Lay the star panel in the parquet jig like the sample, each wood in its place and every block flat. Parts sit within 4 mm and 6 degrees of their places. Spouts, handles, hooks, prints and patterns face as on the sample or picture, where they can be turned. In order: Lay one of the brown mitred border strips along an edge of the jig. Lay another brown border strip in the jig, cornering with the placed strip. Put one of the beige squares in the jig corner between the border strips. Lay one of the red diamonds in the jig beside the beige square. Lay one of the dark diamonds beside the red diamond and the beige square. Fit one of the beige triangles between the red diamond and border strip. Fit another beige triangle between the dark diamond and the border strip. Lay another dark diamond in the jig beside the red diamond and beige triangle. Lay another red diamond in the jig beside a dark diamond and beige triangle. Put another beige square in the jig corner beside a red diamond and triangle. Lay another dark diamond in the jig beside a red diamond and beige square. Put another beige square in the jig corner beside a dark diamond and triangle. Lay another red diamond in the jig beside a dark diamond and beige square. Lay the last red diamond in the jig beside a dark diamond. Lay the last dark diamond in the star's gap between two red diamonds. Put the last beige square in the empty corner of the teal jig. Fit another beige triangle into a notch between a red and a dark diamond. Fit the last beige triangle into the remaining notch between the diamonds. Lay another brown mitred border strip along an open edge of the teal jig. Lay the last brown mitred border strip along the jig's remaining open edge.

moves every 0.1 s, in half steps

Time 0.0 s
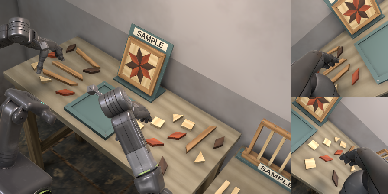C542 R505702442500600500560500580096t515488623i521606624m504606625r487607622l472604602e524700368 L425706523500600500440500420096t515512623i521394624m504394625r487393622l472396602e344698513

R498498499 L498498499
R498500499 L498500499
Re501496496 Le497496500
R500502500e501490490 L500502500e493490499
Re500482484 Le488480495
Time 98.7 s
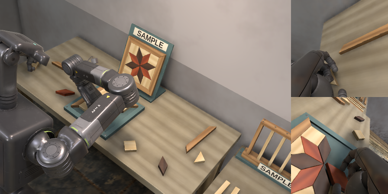C542 R471757517504600505576500434017t517524607i518568608m506545563r490543556l478541551e499693475 L395753577504600498463500407025t516481606i517425607m506457574r490460566l479461559e306710541

R498508506
R499504504
R500500503
hold
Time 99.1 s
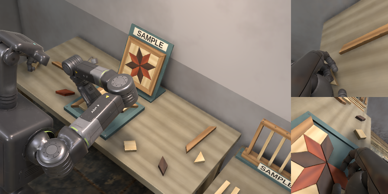C542 R471758518504600505576500434017t517524607i518568608m506545563r490543556l478541551e499693476 L395753577504600498462500407025t516481606i517425607m506457574r490460566l479461559e306710541

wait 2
Rt500506498i500494498
Rt500501500i500498500
R500496497t500499500i500501500 L504496495
R500492497t500498500i500502500 L514492486
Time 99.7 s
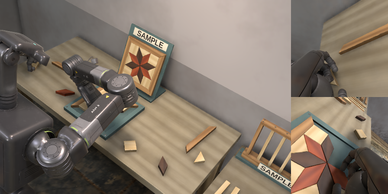C542 R471758518504600505576500434017t517524607i517568608m506545563r490543556l478541551e499693476 L395753577504600498463500407025t516481606i517425607m506457574r490460566l479461559e306710541

R500488497t500497500i500503500 L530490473
R500480497t500495500i500505500m500499503r500499502l500499502 L549490457
R505476494i499504499m500499507r500497503l500499504 L561494446
R516476484t499498499m500498507r500498506l500499503 L567494442
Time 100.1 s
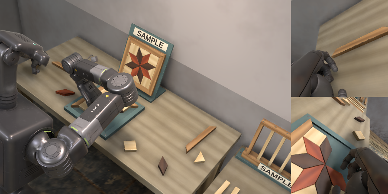C542 R471755518504600505576500434024t517519607i517573608m506544566r490541558l478541553e499692476 L403752570504600498463500407025t516481606i517425607m506457574r490460566l479461559e313711548

R530480470500498500500m500500506r500499504l501499505 L571496440
R543484455500494500500m500500504 L573496438
R557490441500492500500m500501503r500500502l501499504 L571498440
R567494433500492500500m500500502r500500502l500500502 L567498442
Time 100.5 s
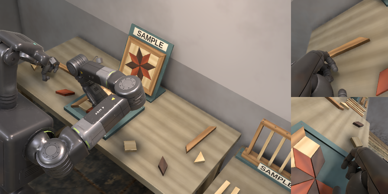C542 R479752510504600505578500437025t516519606i516574607m506543573r490540562l479539558e507689468 L417752559504600498463500407025t516481606i517425607m506457574r490460566l479461559e331714558

R573496428499492502500r500500502l500500501 L564502442502500501500
R573496428499492502500r500500502 L562506445
R570498429497490500500r500500502 L557514451
R568498432498490499500 L546526460
